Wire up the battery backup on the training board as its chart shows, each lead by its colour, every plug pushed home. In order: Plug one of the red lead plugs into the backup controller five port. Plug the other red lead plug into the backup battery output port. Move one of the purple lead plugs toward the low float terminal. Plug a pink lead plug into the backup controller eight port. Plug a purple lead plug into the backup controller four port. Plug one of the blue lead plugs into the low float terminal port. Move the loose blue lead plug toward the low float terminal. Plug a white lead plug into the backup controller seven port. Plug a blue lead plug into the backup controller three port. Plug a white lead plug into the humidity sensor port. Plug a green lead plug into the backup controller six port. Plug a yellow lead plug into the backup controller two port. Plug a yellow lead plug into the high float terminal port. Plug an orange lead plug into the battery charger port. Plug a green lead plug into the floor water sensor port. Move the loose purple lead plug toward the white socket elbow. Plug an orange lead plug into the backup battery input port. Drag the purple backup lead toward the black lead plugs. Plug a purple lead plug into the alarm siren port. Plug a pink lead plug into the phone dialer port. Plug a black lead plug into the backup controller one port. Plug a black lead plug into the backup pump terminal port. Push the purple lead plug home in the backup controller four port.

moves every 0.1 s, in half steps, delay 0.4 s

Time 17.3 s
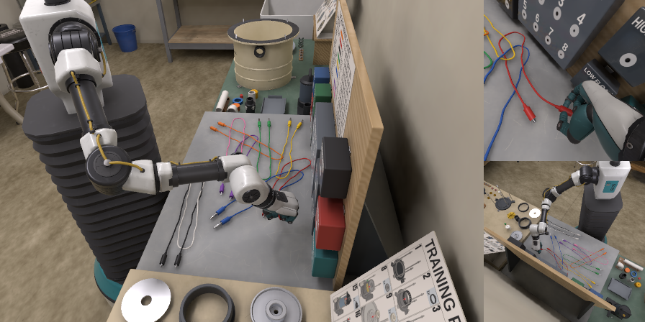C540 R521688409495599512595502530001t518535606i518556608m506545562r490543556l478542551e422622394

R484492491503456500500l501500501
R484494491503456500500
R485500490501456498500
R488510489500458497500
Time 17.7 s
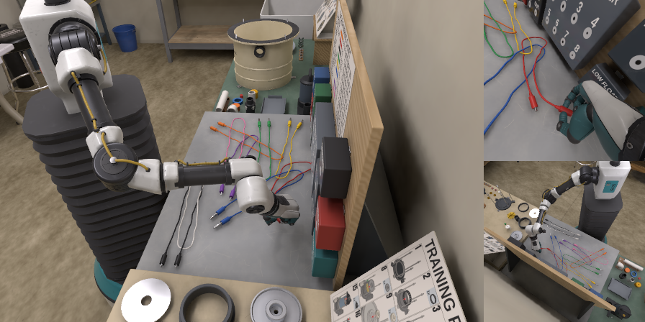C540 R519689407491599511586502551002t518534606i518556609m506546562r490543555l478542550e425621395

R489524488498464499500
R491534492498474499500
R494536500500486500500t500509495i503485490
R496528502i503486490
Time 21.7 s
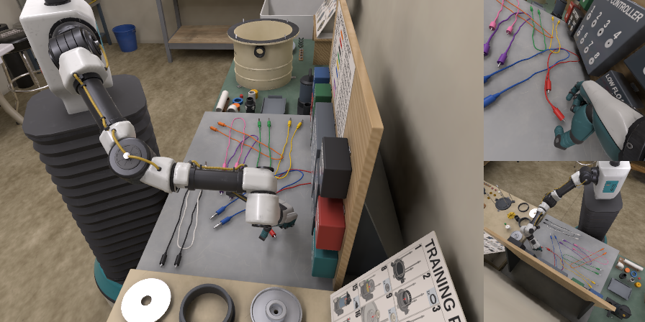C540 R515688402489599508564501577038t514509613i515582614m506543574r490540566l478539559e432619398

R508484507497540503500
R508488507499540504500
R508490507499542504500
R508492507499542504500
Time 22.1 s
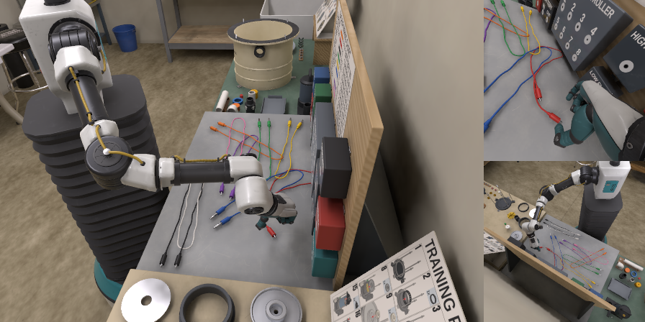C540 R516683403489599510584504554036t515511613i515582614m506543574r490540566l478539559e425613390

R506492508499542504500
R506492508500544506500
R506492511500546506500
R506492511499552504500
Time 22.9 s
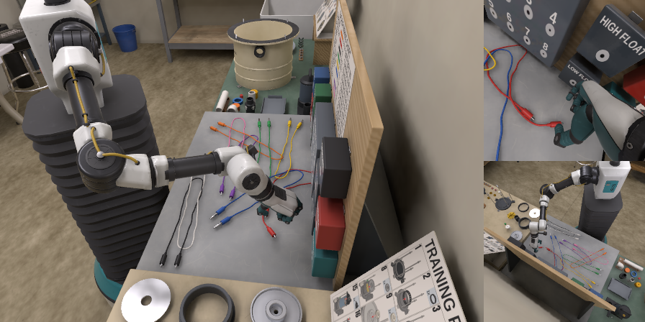C540 R519680406489598515599511498036t515512613i515582614m506543574r490540566l478539559e420615389

R497486516501568498500
R491486516501568496500
R488486516501570493500
R487486515501570490500
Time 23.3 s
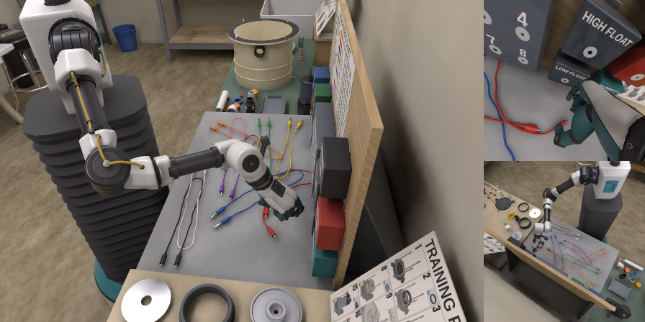C540 R520678408494598518590513459036t515512613i515582614m506543574r490540566l478539559e420624395

R484488512499568486500
R479488511496566483500
R476490509495566482500
R473492506494566479500
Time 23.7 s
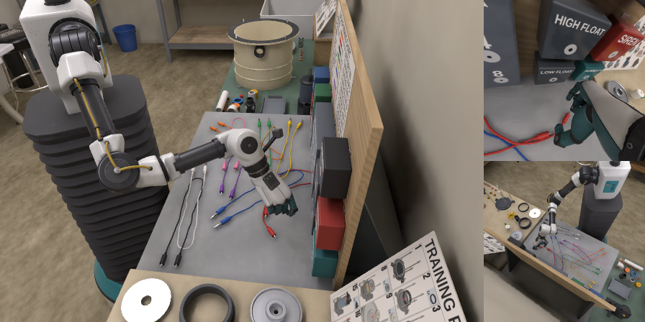C540 R519676411508598520556512418036t515512613i515582614m506543574r490540566l478539559e422636407

R472498502493564478500
R470504498491564476500
R468512494490562478500
R469526486487562478500
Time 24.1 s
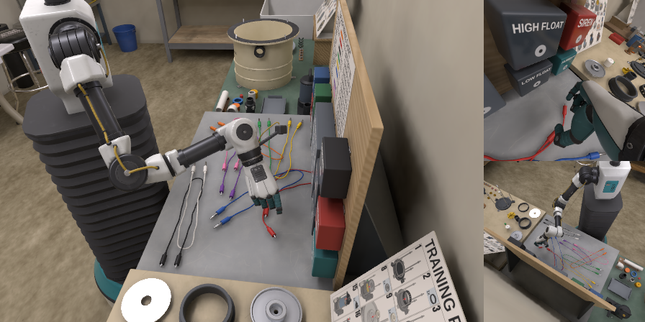C540 R516674412526596511518506402036t515512613i515582614m506543574r490540566l478539559e421642416

R473542482487558478500
R480550483490540484500
R491548486
R498530493498504499500
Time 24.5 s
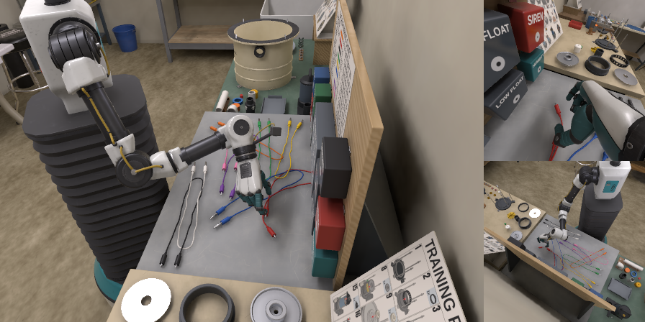C540 R511674411541591491474502403036t515512613i515582614m506543574r490540566l478539559e421648426

R498512499
hold
hold
hold
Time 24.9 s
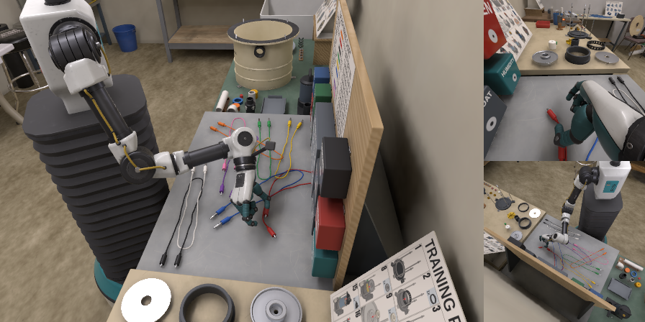C540 R508684407546584472448500415036t515512613i515582614m506543574r490540566l478539559e420651433

hold
hold
R503498500
hold
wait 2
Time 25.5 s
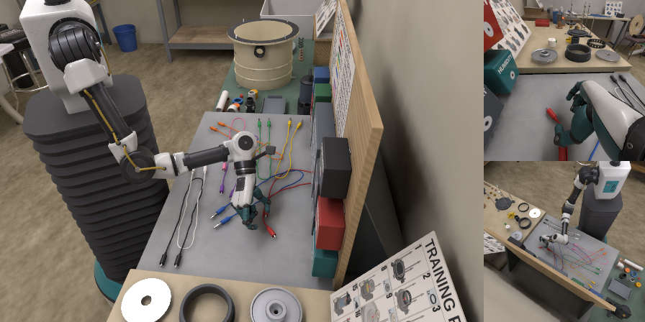C540 R508686406546584472448500415036t515512613i515582614m506543574r490540566l478539559e420651433

R503498500498512499500t501506494i502492494
R507500498498524499500t502512494i502488494
R511504499500530500500
R511506496500530500500t501507499i501494499
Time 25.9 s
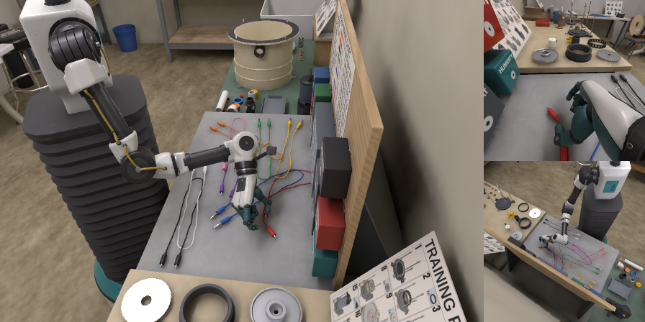C540 R508686406546585472448500415036t515512613i515582614m506543574r490540566l478539559e420651434

R511508496500530500500t500501500i501496500
R510510498500530500500i500497500
R510512498500528500500t500500499
R511514496500530500500t500500499i500498499
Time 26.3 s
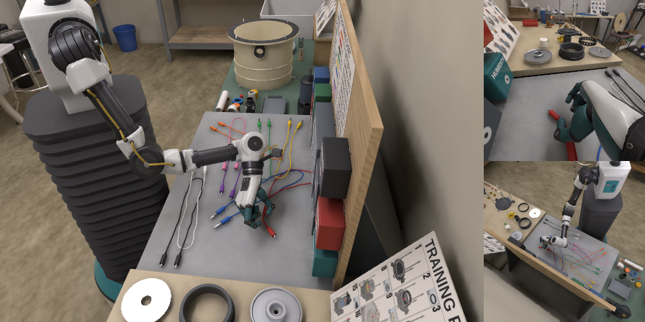C540 R510687405541584465435500424020t517522607i517571608m506543574r490540566l478539559e426650437

R510516495498530499500t500505498i501495498m500500498r500500499l500500499
R508516497498528499500t500502499i500498499m499500500r500499500l501500500
R504520498500518500500t500505499i500496499m500500498r500500498l501500498
R500520500t500500501i499503501m500500501r500500501l500500501
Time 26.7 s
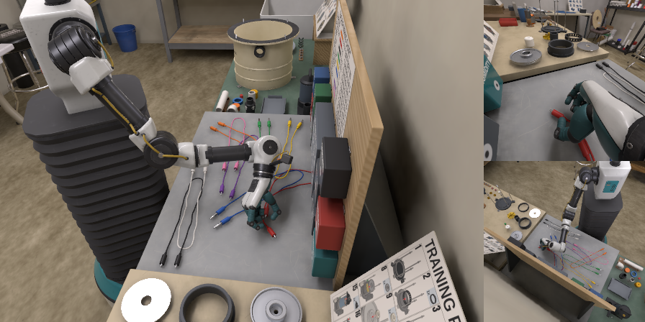C540 R512690404533584457421500439017t517523607i517568608m506543574r490540566l478539559e436646443

R496520502l500500501
R496514502
R499506502
R499500502
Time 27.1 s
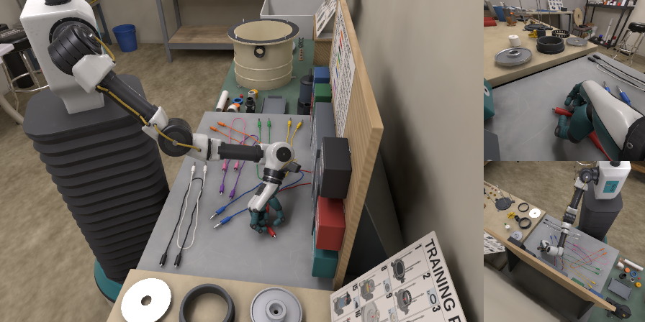C540 R514695403525584452412500453011t517527605i518564607m506543573r490540565l479539558e447639448

hold
hold
Rt500504500i500495500
hold
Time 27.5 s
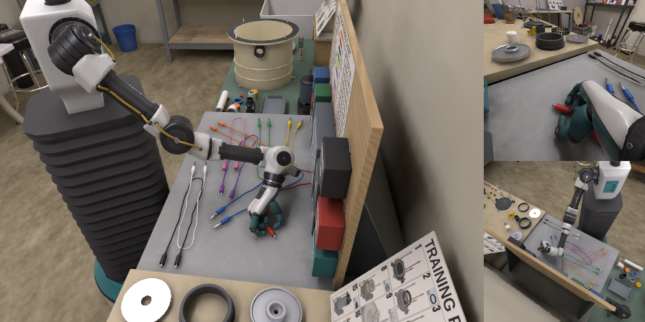C540 R514698403525584452412500453014t517527606i517567608m506543574r490540566l479539560e448638450

hold
Rt500503500i501495500
Ri501495500
Ri501495500
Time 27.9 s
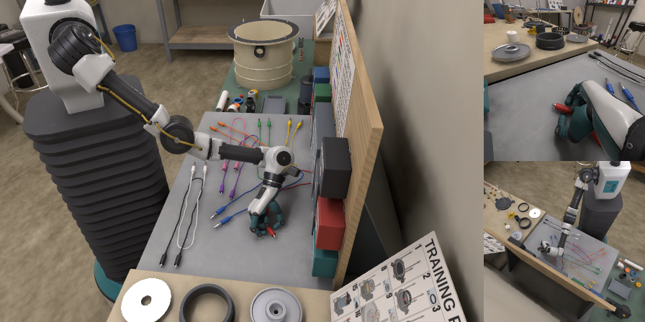C540 R514698403525584452412500453010t517529606i518564608m506543574r490540566l479539560e448638450

Rt500503500i500495500
Ri499500500
Rt500508496i501492495m500500499r500500499l500500499
Rt502517490i504483489m500500497r500500497l500500497
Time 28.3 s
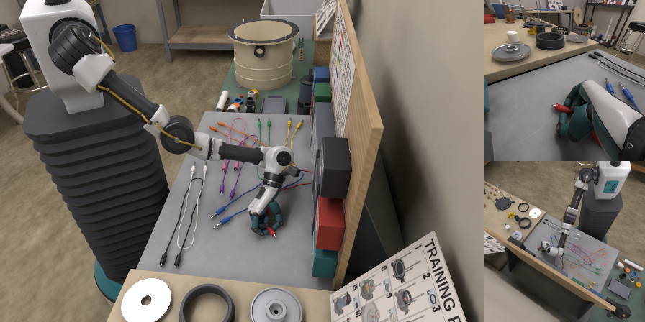C540 R514698403525584452412500453005t518532606i519560608m506543574r490540566l479539560e448638450

Rt503523485i505477484l501500497
Rm500500497r500500497
Rt503523486m500500497r500500497l501501497
Rm500500497r500500497
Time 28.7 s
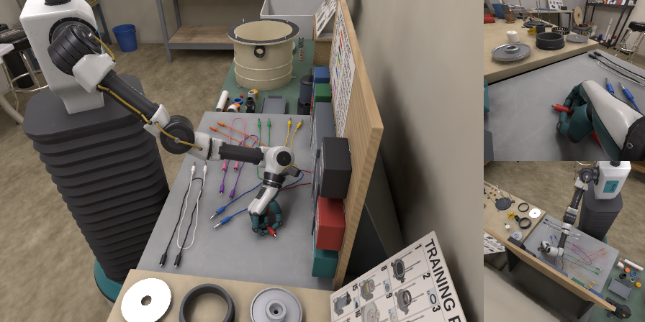C540 R514698403525584452412500453001t518534606i518558607m506543573r490540566l479539559e448638450

Rm500500497r500500497l500500498
R497494500t503522485m500500497r500500497l500500498
R497478503500498497500
R496456505500494497500t503521486i505479485m500500497r500501497l500501498
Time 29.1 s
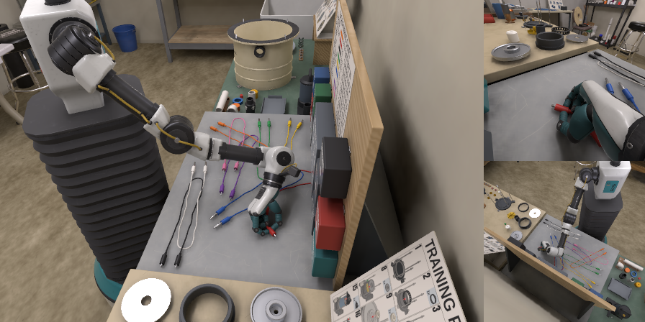C540 R514698403525584452412500453000t518535606i519557607m506543569r490540562l479540555e448638450

R499432513500488494500t502517490i504482489m500500497l500501498
R504420525502478494500t501512493i503486492r500501497l500501498
R520412544504464493500t501513492i503485491m500501498r499501498
R534410562504452493500t502516490i504483489l500501499
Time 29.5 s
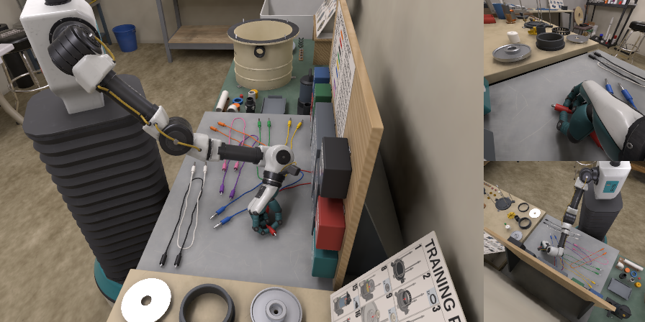C540 R514696403527584453412501452000t518535606i519557608m506543566r490540559l479540553e447639449

R548416582502444494500t502519489i504481488m500501499r499502500
R553430594501442496500t503521487i505480486m500501500
R552442604501444496500t503523485i505478484
R543450612501448496500t503521487i505480486
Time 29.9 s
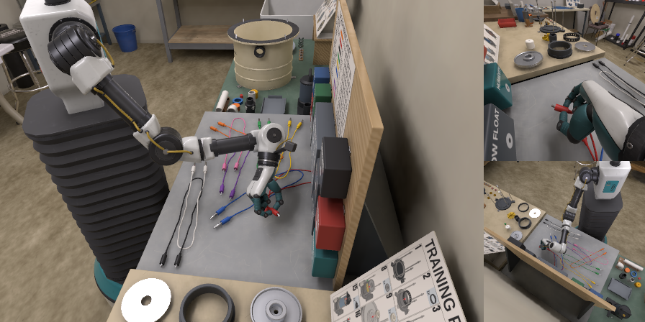C540 R517680410539583461423506436001t518535606i519557608m506544563r490541556l478541551e440644445

R529464619503456497500t503523485i505478484
R518480625504464495500
R513498628508472497500t503521486i505479485
R511516627511478496500t502517490i504483489
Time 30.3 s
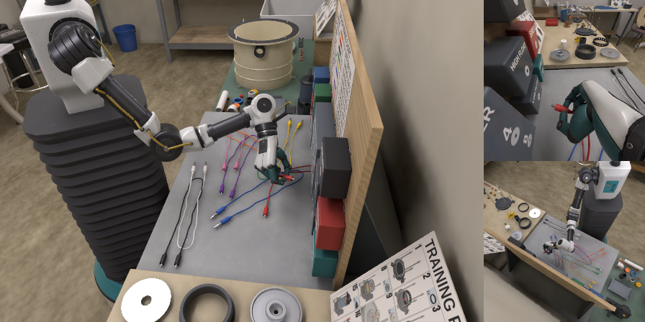C540 R528667430553583480454508412001t518535606i518557608m506545562r490543556l478542550e438646452

R518532622514484499500t501513492i503486491m500500499r500501499
R526546613515488498500t501510495i502489494
R537556591514490499500t501511494i502488493
R544560568514492499500t501514492i503486491m500500501
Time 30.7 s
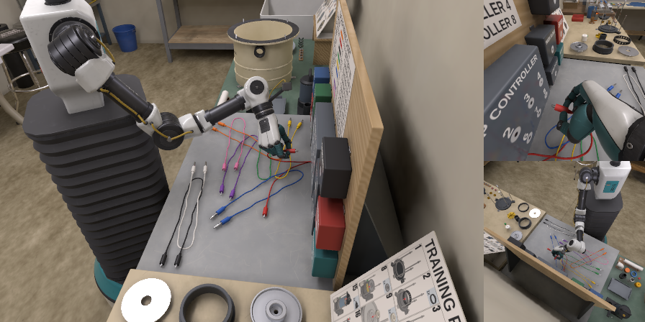C540 R532664456557582497476513404001t518535606i518557608m506545562r490543556l478542550e436647468

R544548541510496501500t502517490i502483489
R534532516506500500500t504519488i499482488
R518512500t505521486i503480486
Rt504521487i504481487
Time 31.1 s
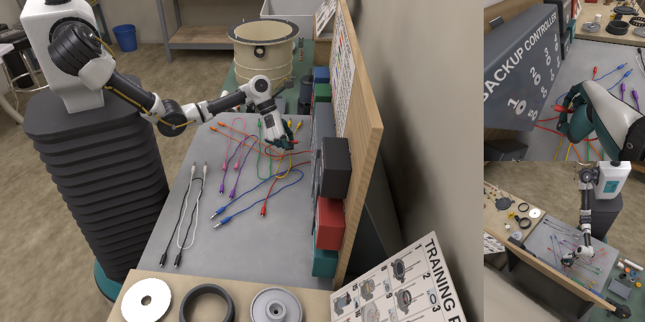C540 R538674478557582509485522404001t517534606i523556608m506545561r490544555l478542550e436643481

R500496500t503517490i503484490m500500499
Rt503512493i503488493r500500499l500501499
Rt503510494i502490494l500501500
hold
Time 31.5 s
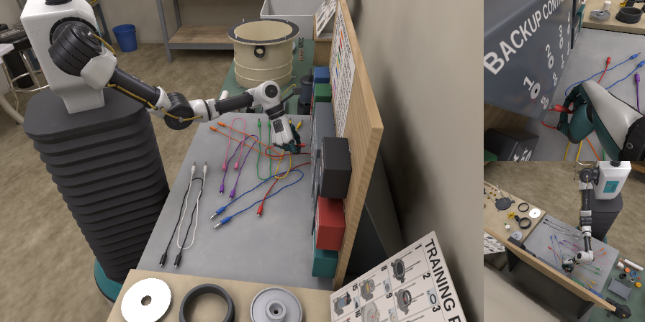C540 R544681482557581513485525404001t517535606i519556607m506545563r490544555l478542550e442638483

Rt501511494m500500501r500500501l500499501
hold
hold
R496496502
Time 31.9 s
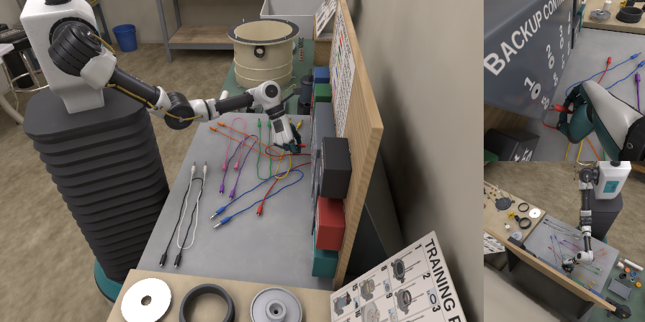C540 R545681482557581513485526404001t518534606i519557608m506545562r490544555l478543550e443638483

R497496500502502504500
R502498501501504511500
R504496501501506517500
R504496501503506518500
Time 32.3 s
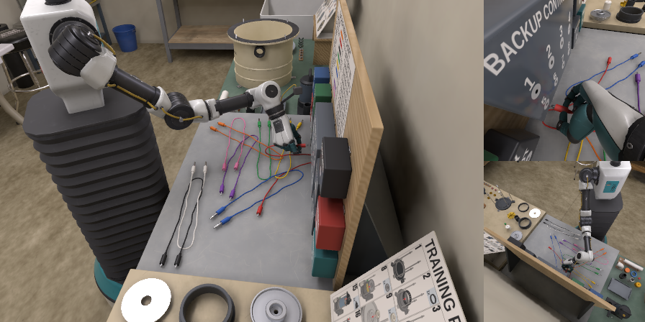C540 R545681482557581513485526404002t518534606i519557608m506545563r490544556l477542550e443638483

R501496498502506515500
hold
hold
R496496502
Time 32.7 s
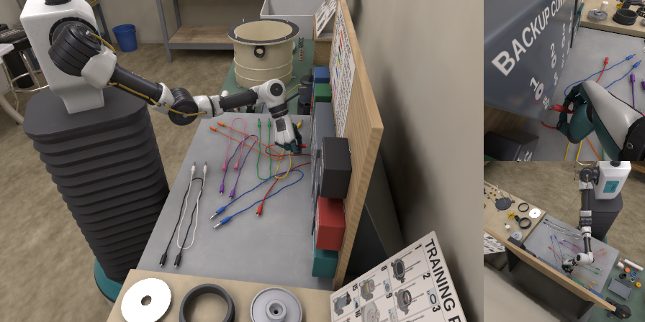C540 R545681482550586512480525405002t518534606i519557608m506545563r490544556l477542550e446635483

hold
hold
hold
hold
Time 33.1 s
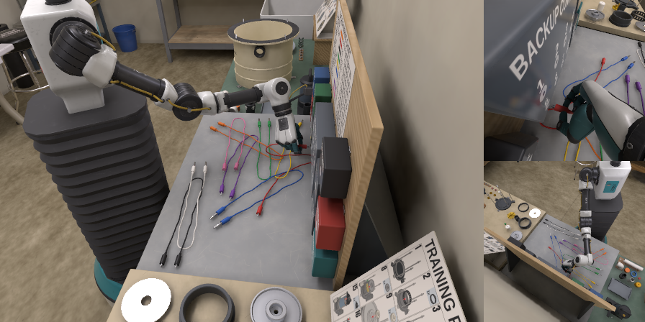C540 R545681481546588512477525406002t518534606i519557608m506545563r490544556l477542550e450631484

R500496500
R504494501
R506494500
R506494500
R504496498
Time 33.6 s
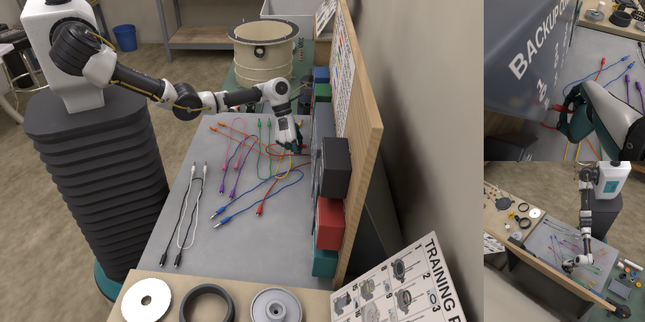C540 R545681481546588512477525406002t518534606i519557608m506545563r490544556l477542550e450631484

R504494501
R503496500
R504496501
Rt502512494i502488493l501500500
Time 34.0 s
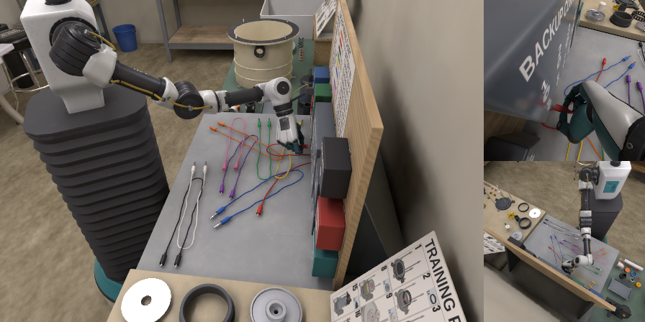C540 R546681481546588512477525406002t518534606i519557608m506545563r490544556l477542550e451629484

R503496500t503514492i502485491
Rt503516491i503484490
Rt504519489i504482488
Rt504521487i504480486
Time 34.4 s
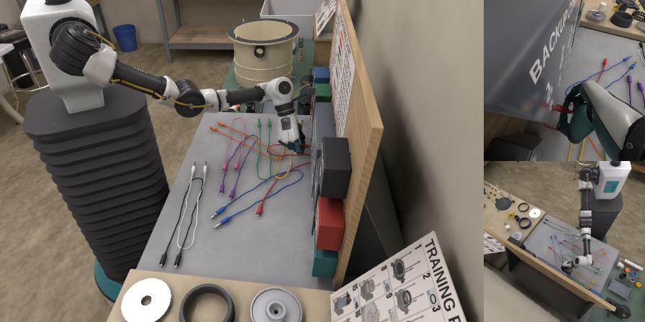C540 R547681481546588512477525406001t517535606i519557608m506545563r490544556l477542550e453628484

R502494501t504523485i504478484
R502492504
R506490505
R510490504i505478484
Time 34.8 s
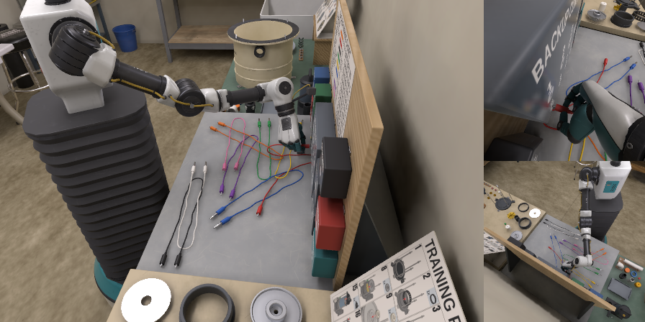C540 R548681481546588512477525406001t517535606i519557608m506545563r490544556l478542550e453627484

R516490500
R518492497
R523490499
R527492497
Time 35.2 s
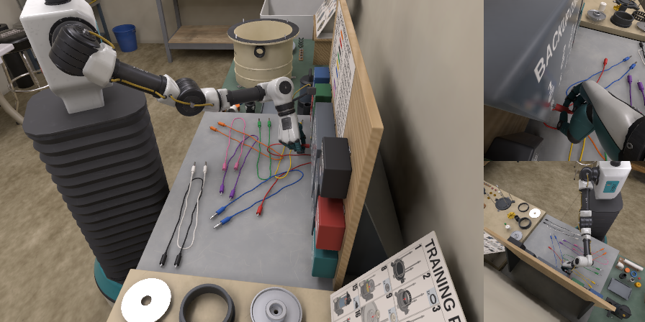C540 R548681482546588512477524406001t517535605i519557608m506545563r490544556l478542550e453627485

R528490498
hold
hold
Rt507521487
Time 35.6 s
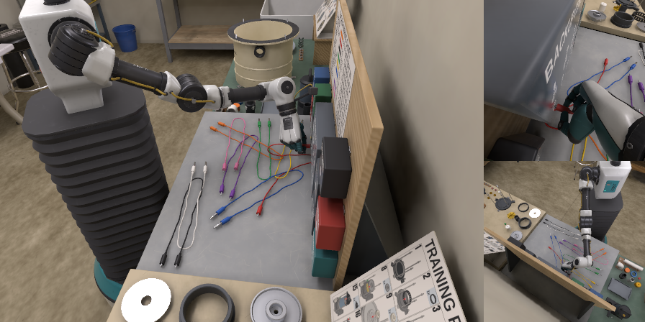C540 R549681481545588511476524406001t516536605i518557608m506545563r490544556l478542550e456623485

hold
R511490502
R495490503
R486490504500498500500
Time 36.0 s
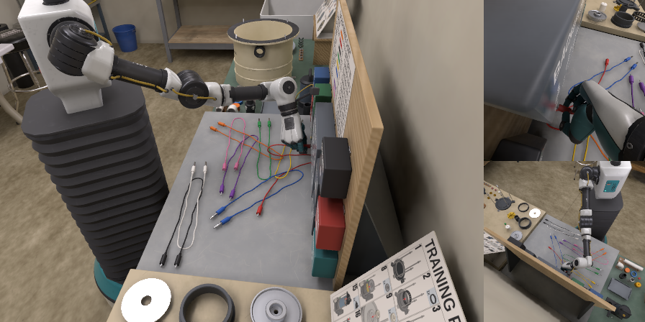C540 R550681481546588511476524406000t513536604i518558608m506545563r490544556l478542550e457621485

R489492504
R493492502499500502500t505520487i505479485
R500490500t505516490i504482488m500500499r500500499
R507492498t504512493i503486491m500500498l500501499
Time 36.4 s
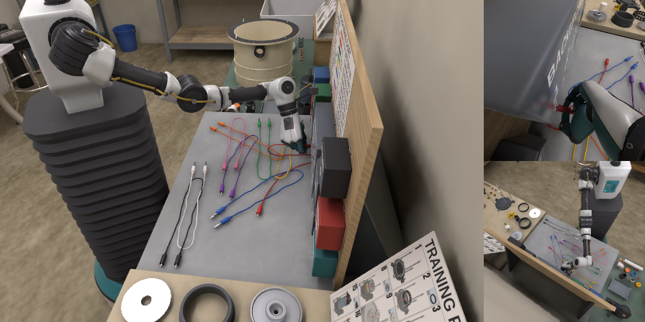C540 R549681481547588512477525406000t514536605i518557608m506545563r490544556l478542550e455624485

R514492499t504513493i503485491m500500499
R518494497t505515492i504483489l501500500
R522494496t505517490i504480487m500500501l501499501
R522492496t506519489i505479485
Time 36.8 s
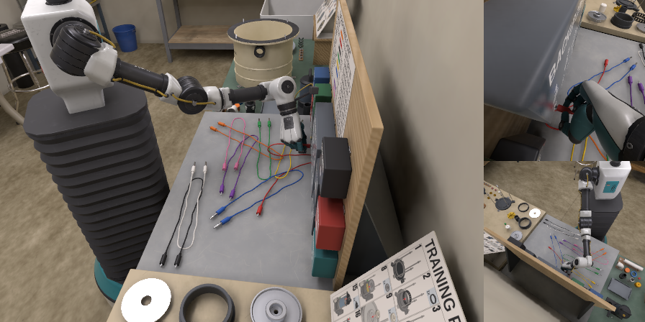C540 R549681481545588511477524406001t515536605i518557608m506545562r490543555l478542550e455625485

Rt507521487i505477483r500500501l500500501
hold
hold
R504494501500500500500t504511494i503487493
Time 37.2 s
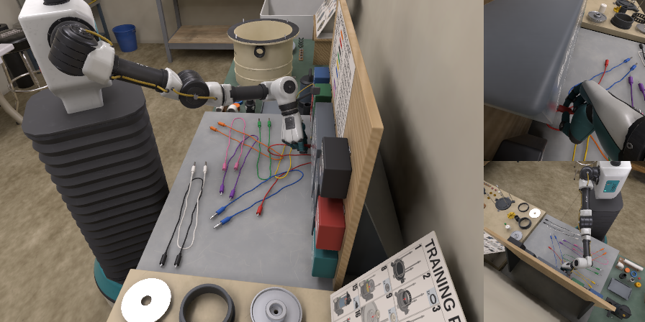C540 R551681481545588511476524406001t514536605i518558608m506545562r490543555l478542550e457621485

R499496502t499500500i500499500r500500499
R495498503t500498500i500502500
R495496503t500495502i500503500
R490494502t501489500i499510499m500499503r500499502l500499501
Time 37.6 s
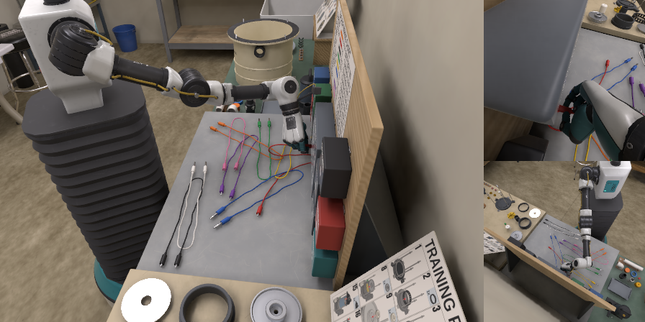C540 R551681481545589511476524406000t513536604i518558608m506545562r490543556l478542551e458620485

R486490504t501477505i497524502m500498507r500500504l501497503
R479480503499498502500t500484506i497523505m500499508r500499504l500499504
R475468502499494502500t501488505i498512504m500499507r500498507l501498504
R468458491496488502500m500500505r500498505l501499505
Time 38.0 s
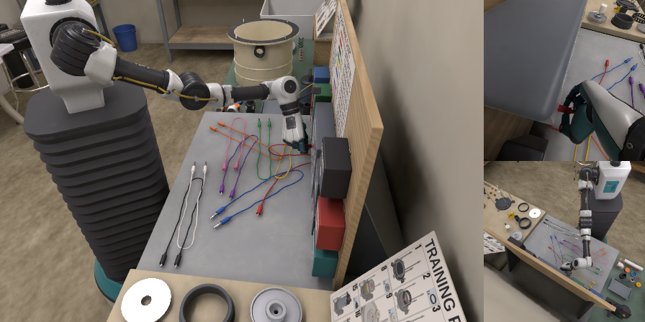C540 R551680481545589511476524406006t513532606i518561608m506545562r490543556l478542551e457622485

R464452477495480503500t501497501i500498501r500500503
R466458451490470505500m500500502r500500502
R468468427488460505500t501500500m500500501l500500501
R471482403486456504500t501500500l500500501
